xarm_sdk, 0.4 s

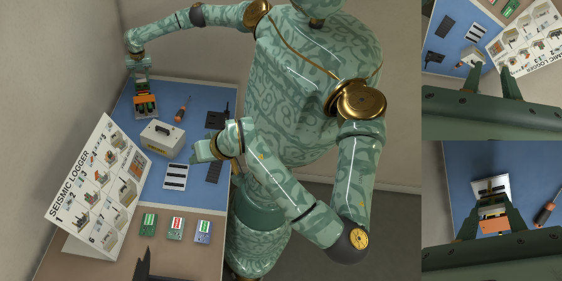R 398 -593 144, 0 2 -100, -99 16 0, 47. L 395 121 392, 23 -48 -85, 97 0 26, 34. Base. Camera 596 579 1040, -29 -59 -75, -92 40 5
right.set_servo_cartesian([398.2, -593.5, 144.5, 179.9, 1.0, -99.4])
right.set_gripper_position(363)
left.set_servo_cartesian([394.6, 121.0, 391.8, 162.9, 27.6, 82.0])
left.set_gripper_position(265)
base.move(0.0, 0.0, 0.0)

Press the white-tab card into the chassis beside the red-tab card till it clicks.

right.set_servo_cartesian([397.9, -592.6, 106.8, 180.0, 0.8, -99.4])
right.set_gripper_position(293)
left.set_servo_cartesian([394.5, 121.1, 391.8, 162.9, 27.6, 82.0])
